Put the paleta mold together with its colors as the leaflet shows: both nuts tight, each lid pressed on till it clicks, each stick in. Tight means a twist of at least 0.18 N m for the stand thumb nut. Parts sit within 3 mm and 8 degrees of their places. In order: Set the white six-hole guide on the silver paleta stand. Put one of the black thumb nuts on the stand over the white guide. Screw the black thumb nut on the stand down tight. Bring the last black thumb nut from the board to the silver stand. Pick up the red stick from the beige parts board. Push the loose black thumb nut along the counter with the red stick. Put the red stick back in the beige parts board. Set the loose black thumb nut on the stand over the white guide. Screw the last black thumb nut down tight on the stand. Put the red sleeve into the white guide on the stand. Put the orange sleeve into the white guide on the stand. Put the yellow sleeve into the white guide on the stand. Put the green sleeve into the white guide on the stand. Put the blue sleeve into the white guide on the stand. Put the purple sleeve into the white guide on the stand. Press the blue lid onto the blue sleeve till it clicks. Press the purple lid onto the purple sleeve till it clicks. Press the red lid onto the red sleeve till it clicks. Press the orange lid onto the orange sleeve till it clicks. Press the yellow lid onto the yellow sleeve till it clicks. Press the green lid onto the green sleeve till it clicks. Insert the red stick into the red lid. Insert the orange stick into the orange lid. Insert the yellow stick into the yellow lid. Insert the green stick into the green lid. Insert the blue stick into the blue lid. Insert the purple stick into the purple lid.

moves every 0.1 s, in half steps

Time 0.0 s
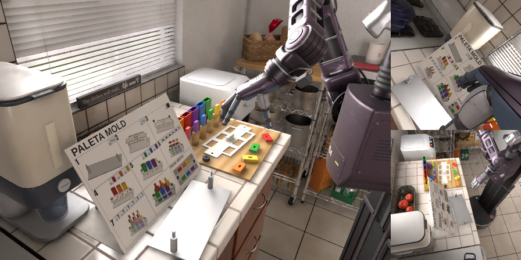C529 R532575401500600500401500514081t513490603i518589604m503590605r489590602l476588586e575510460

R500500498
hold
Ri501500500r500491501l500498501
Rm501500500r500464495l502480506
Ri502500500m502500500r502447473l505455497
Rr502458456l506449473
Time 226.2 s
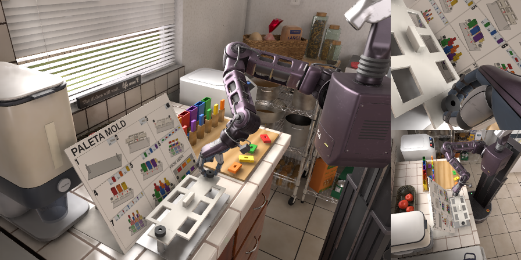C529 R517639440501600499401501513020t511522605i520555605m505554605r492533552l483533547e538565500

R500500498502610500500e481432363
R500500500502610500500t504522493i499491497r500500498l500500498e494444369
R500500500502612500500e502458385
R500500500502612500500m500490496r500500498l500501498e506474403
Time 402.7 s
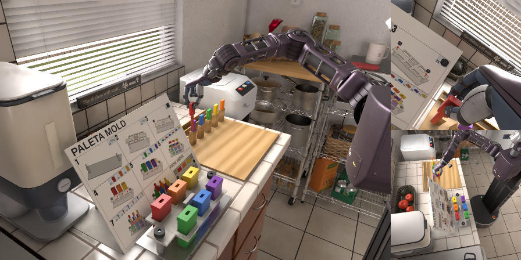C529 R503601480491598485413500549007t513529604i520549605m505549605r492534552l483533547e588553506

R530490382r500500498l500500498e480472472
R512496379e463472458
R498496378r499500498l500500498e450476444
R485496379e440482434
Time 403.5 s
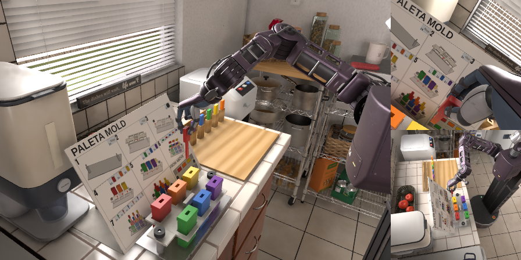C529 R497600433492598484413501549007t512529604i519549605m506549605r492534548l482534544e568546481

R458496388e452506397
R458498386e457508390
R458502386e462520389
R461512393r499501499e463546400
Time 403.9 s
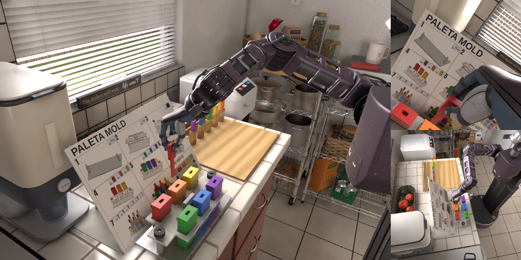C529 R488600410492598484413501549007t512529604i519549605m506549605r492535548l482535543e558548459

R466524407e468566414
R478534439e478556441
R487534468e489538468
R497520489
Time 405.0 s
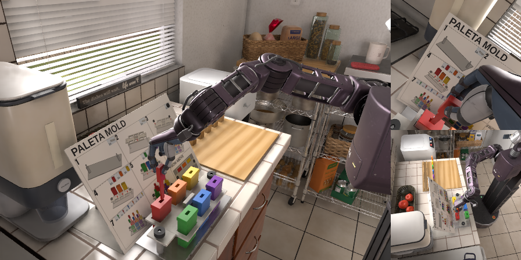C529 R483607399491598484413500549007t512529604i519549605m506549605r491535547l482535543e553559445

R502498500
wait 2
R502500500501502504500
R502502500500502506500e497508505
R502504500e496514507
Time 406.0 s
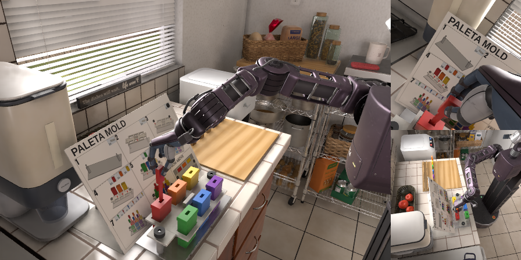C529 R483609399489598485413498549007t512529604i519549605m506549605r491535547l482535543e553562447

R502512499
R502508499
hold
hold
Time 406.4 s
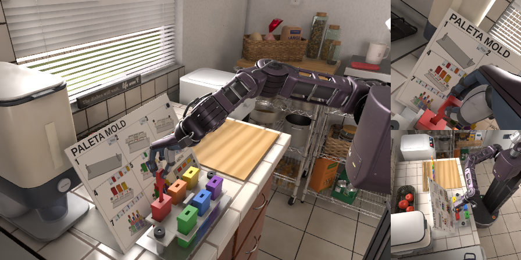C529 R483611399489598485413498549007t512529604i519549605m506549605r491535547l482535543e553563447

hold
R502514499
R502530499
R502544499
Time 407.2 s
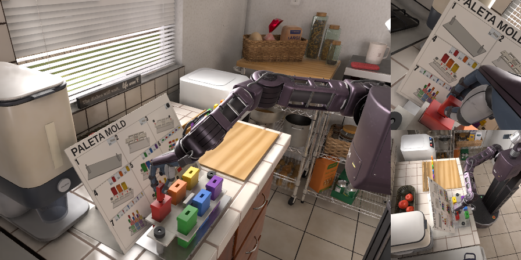C529 R483623399489598485413498549007t512529604i519549605m506549605r491535547l482535543e552572447

R502510499t502512496i499494498m499494498r500501500e500512502
Rt500504499i500498499m500498499r500501500e500502500
Rt500499500i500501500m500501500r500499500
Rt500497500i500503500m500503500r500499500
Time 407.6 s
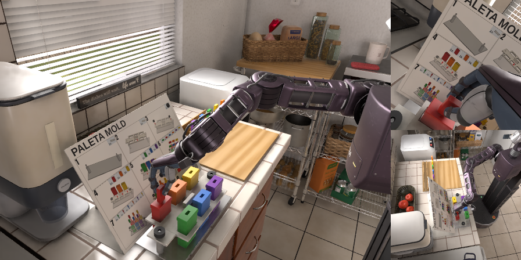C529 R483624399489598485413498549010t512527604i519550605m505550605r491535547l482535543e552572447

Rt500495500i500505500m500505500
Rt500493500i500507500m500507500r500500503l500500502
Rt500496500r500499503l500499503
Rr500499506l501498505
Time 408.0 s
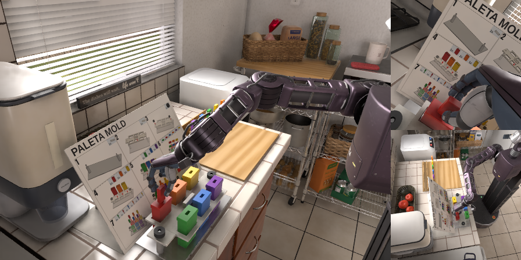C529 R483624399489598484413498549023t512522604i519557605m505557605r491534550l482534545e552572447

Rl500499503
Rl500500502
Rr500500502l500500501
Rr500500502l500500501
Rl500500501
hold
R502486499l501500501
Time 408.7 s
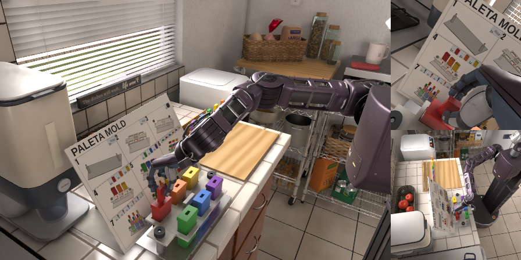C529 R483624399489598484413498549023t512521604i519557605m505557605r491534555l481533549e552572447

R502466499
R507448512502500500500t500499500i500501500m500501500
R514444534
R521452563m500501500e512456567
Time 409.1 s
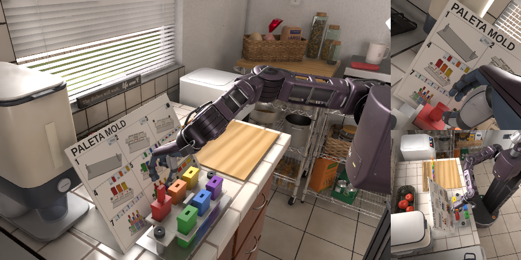C529 R484615402488598485413497549024t512521604i519558605m505558605r491534555l482533550e552567451

R530470588500500498500e522442584
R534486603503500497500e531444590
R537498608e534464593
R537502608503500497500e537494600
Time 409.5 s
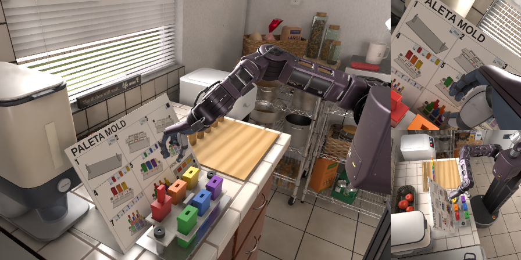C529 R490611422489598486413497549025t512521604i519558605m505558605r491534555l482533550e558558469

R535504608503500497500e540504597
R535506608505500497500e546504590
R535506606505500497500e551500583
R536506604505500497500e555502578
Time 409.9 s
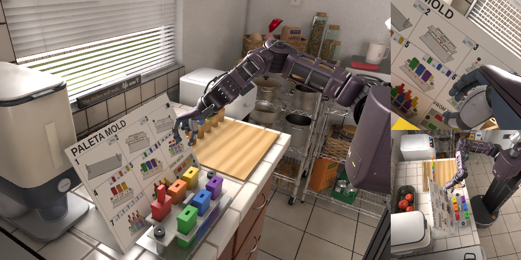C529 R497612444491599489413497549025t512521604i519558605m505558605r491534555l482533550e567558488

R535504606503500497500e560504575
R535504606503500497500e563506569
R535504606503500497500e566506564
R535504606505502497500
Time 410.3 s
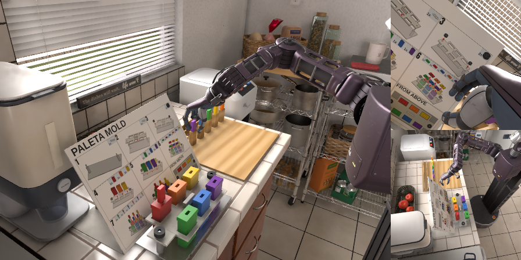C529 R505614467493599490413498549025t512521604i519558605m505558605r491534555l482533550e580559503

R535504606505502497500
R536506604505500497500
R535506606503500497500
R535504606503500497500e565510535
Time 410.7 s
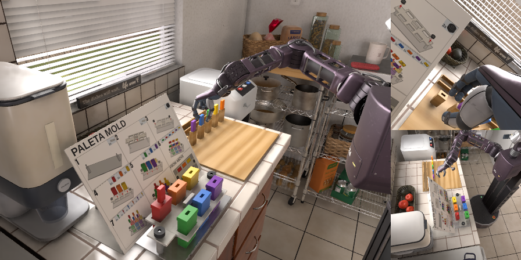C529 R512615489495600493413499549025t512521604i519558605m505558605r491534555l482533550e595563513

R533504605e564510531
R536504604504500499500e560512525
R535506606505500497500
R535504606505500497500
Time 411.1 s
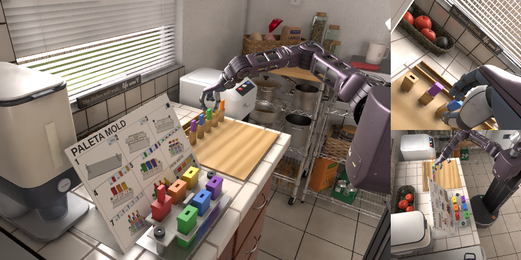C529 R519616512496600495413499549025t512521604i519558605m505558605r491534555l482533550e607565518

R535504606
R536504604505502497500
R534504603
R533506605505500497500e519504505
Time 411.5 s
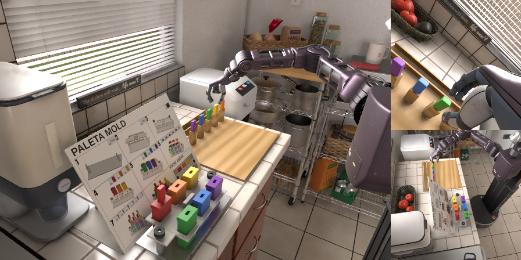C529 R526617534498600497413500550025t512521604i519558605m505558605r491534555l482533550e615569521

R533506605
R534512603504500499500
R534524603
R528536585502500499500
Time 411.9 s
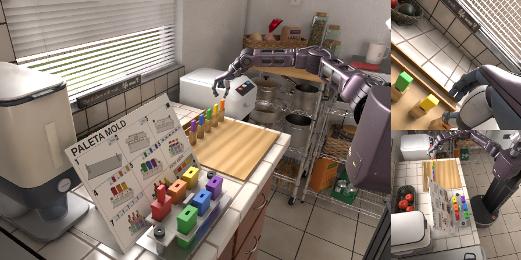C529 R533621556499600499413500549025t512521604i519558605m505558605r491534555l482533550e617571521

R519550556502500499500
R510554527
R504546507
R500528498
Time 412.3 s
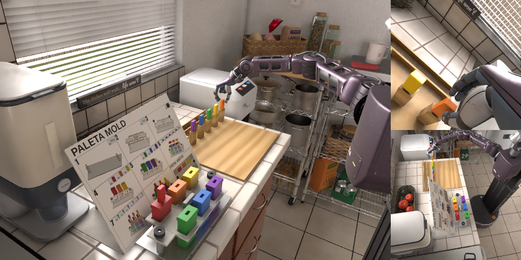C529 R536631564500600499413500549025t512521604i519558605m505558605r491534555l482533550e614575521

R501512496
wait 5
R501498496
hold
hold
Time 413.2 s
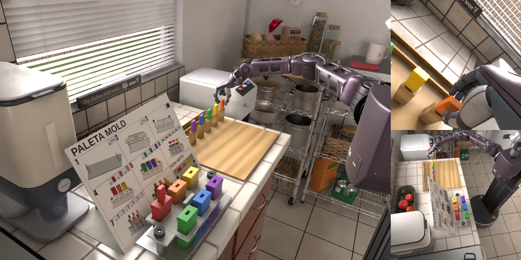C529 R536633564500600500413500549025t512521604i519558605m505558605r491534555l482533550e614576521

R502498492t500505500i500494500m500495500
hold
R502496492t500505500i500494500m500495500
Rt500504500i500494500m500495500
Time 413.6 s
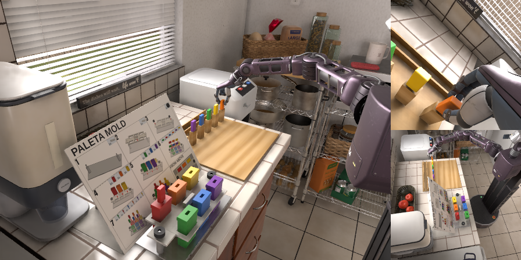C529 R536632563500600500413500549015t512525604i519553606m505554605r491534555l482533550e615576521

R501498496t500504500i500494500m500495500
R500496498t500504500i500494500m500495500
R500476498t501500500i500499500m500495500
R501452496t501504499i500497499m500498499
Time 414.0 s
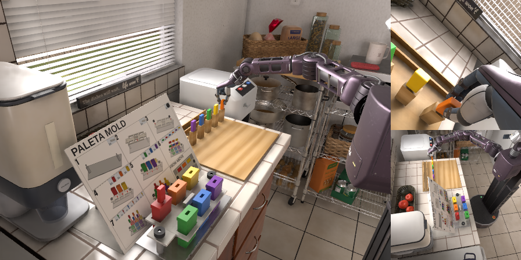C529 R536631563500600500413500549010t512526605i520548606m506549606r491534555l482533550e615575521

R501426496t501511496i499494497m499497497r500500498l500500499
R502412492t501518494i498491497m499495497l500500498e506470500
R500422477t502518494i498491497m499493497r500500497e511468499
R497442454m500493497l501500498
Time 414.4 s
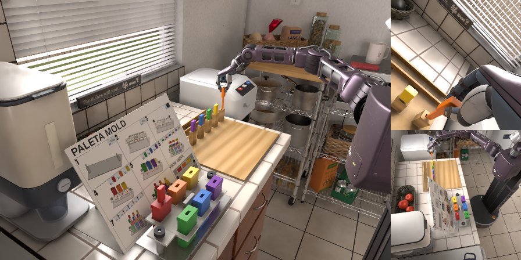C529 R536615562500600500413500549007t512529604i520548606m505549605r492534553l482533548e617570521

R494466424t502516494i499490496r500500498l501500498
R490480399r500500498
R489488386r500500498l500500498
R487488386
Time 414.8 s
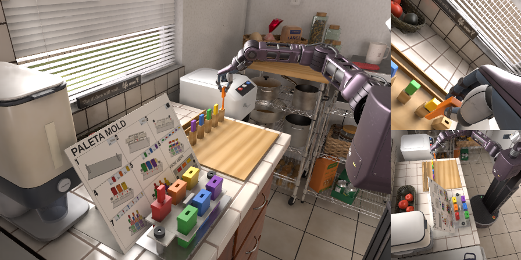C529 R534610544500600500413500550007t512528604i521547606m506549605r492534551l482533546e621568522

R486490385r500500498l500500498
R484490385e483482496
R479490386
R476490389t503516494r500501498l500501499
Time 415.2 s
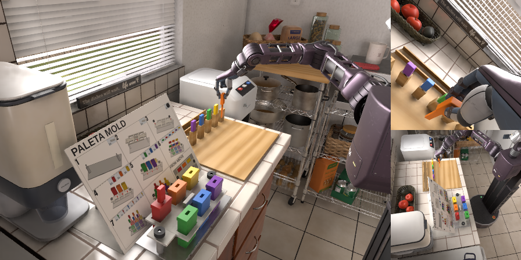C529 R531608521500600500413499550007t512528604i521547606m506549605r492533549l482533544e618565521

R472490388
R468490389e441474481
R466490388e433466473
R466490390e430466468
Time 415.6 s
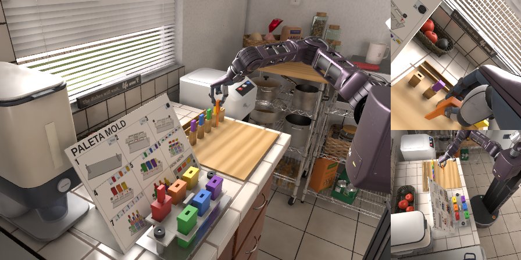C529 R524606498500600500413500550007t512528604i521547606m506549605r492534548l482534543e606559517

R464488390e426456457
R462490389e425446446
R461490393e425448436
R461488393e428458433
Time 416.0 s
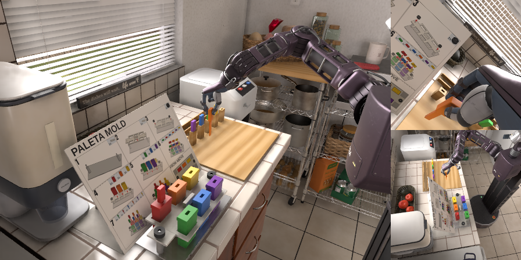C529 R516605476500600500413500550007t512528604i521547606m506549605r492534548l482534543e590549506

R463488394e434458426
R463488392500498502500t504517494i497491496r500501499l500501500e436464420
R463490392e441466413
R463490392e445470406
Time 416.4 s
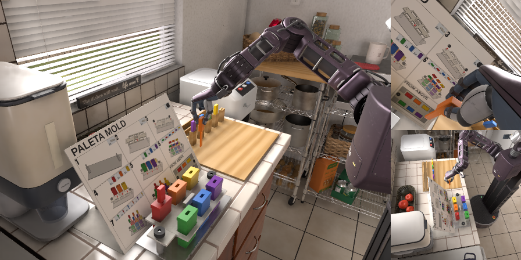C529 R508602454500600500413500549007t512528604i520547605m506549605r492535547l482535543e576542489

R463488394e449482407
R461488393e451496407
R461494393e453506408
R463498394e457514407
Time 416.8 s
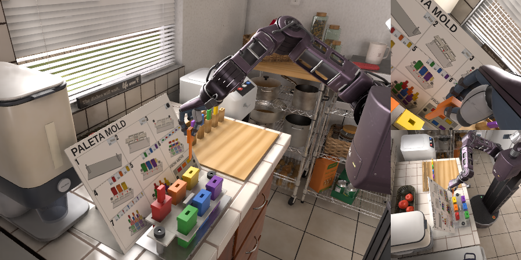C529 R499601433500600500413500549007t513528604i520547605m506549605r492535547l482535543e566540469

R467508401e462526414
R470520412e462546429
R480528441e469552459
R491530471e479546486
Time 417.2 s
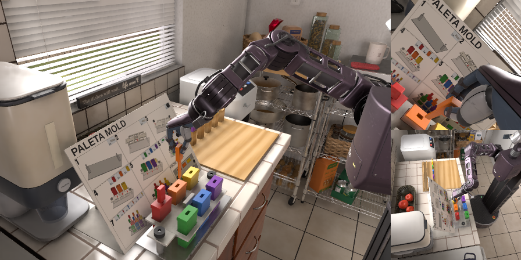C529 R493604415500600500413500549007t513528604i520547605m506549605r492535547l482535543e558548455

R499520489e488526497
Re496510501
hold
hold
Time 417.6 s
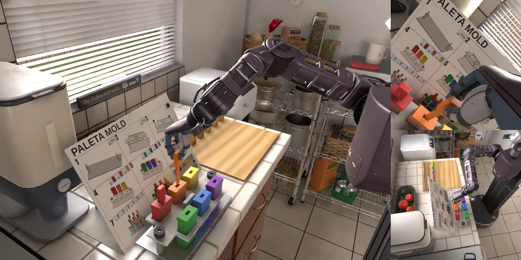C529 R493607414499600500413499549007t513528604i520547605m506549605r492535547l482535543e557551455

hold
hold
R502498500
R502500500
R502500500
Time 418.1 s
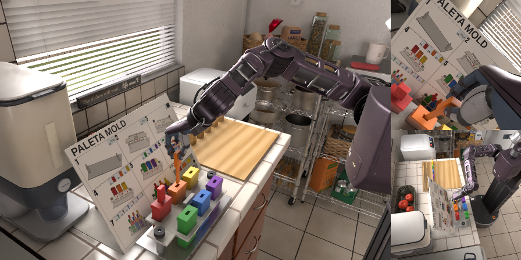C529 R492607414499600500413499549007t513528604i520547605m506549605r492535547l482535543e557551455

hold
hold
hold
R502496499501506502500
R502494499501510502500e498504493
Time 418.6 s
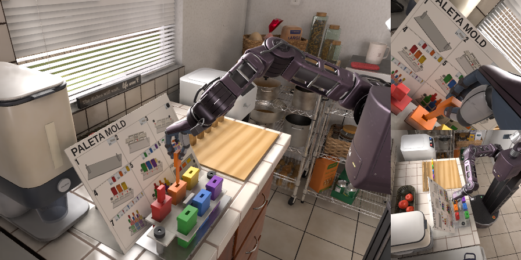C529 R492607415498600500414498551007t513528604i520547605m506549605r492535547l482535543e557551455

R501498496501508502500
R501502496e495516503
R502504499
R502506500
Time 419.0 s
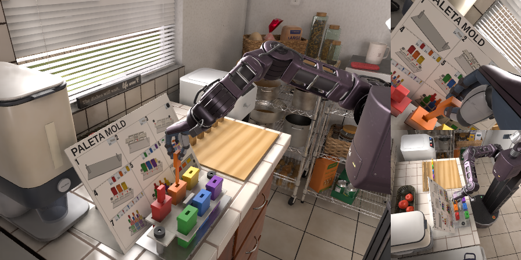C529 R492607414498600501415498553007t513528604i520547605m506549605r492535547l482535543e556553455

R502508499
R502510499
R502512499
R502512499
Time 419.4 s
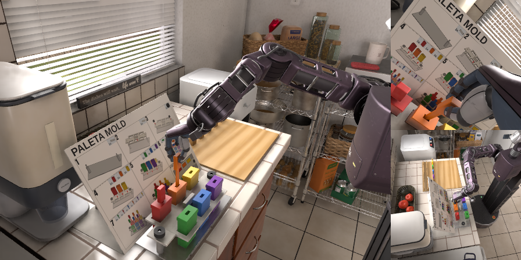C529 R492610415498600501415498553007t513528604i520547605m506549605r492535547l482535543e555555455

R502508499
hold
hold
hold
R500514498
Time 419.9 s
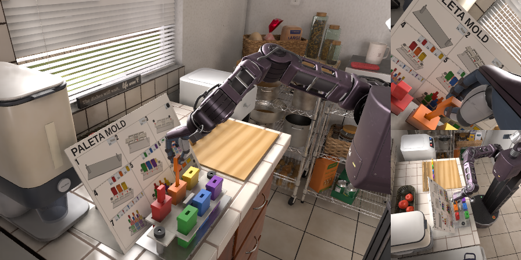C529 R492610415498600501415498553007t513528604i520547605m506549605r492535547l482535543e555555455

R500532498e493526502
R502544499e490540506
R502548499
R502542499
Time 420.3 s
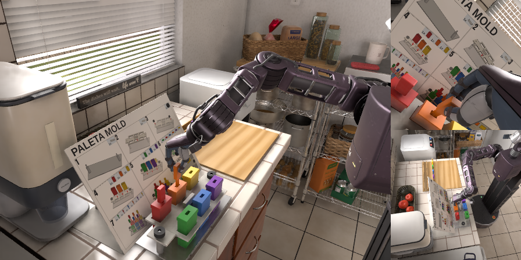C529 R492618415498600501415498553007t513528604i520547605m506549605r492535547l482535543e554562456

R502532499
R502518499
R502510499t502512496i498493497m499494497r500501500e498514501
Rt501504499i499498499m500498499e498512501
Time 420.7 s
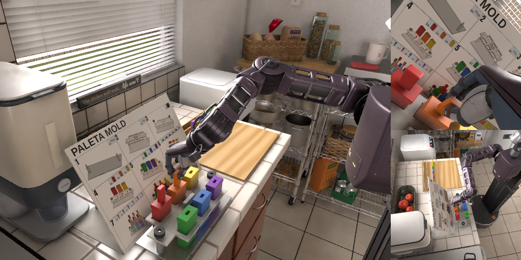C529 R492623415498600501415498553007t513528604i520547605m505549605r492535547l482535543e553565456

Rt500499500i500501500m500501500r500499500
Rt500497500i500503500m500504500r500499500
Rt500495500i500505500m500505500
Rt500493500i500509500m500507500r500500503l500499503
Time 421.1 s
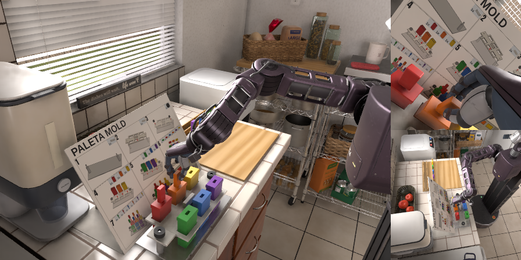C529 R492624415498600501415498553014t513525604i520551605m505552605r492535547l482535543e553566456

Rt500496500i500507500r500499503
Rt500499500i500504500r500499506l500499503
R503486497r500499504
R503464497l501498503e504474499
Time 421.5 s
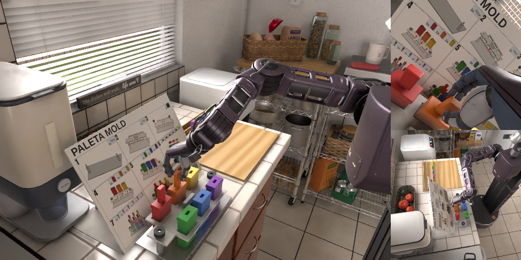C529 R492623415498600501415498553023t513521604i520557605m505557605r492534553l482534546e553565456

R505448512t500499500i500501500m500502500r500500502l500500501e510454509
R512444536l500500501e520436528
R519454565m500501500r500500502l500500501e530428547
R527470591l501499502e540428564
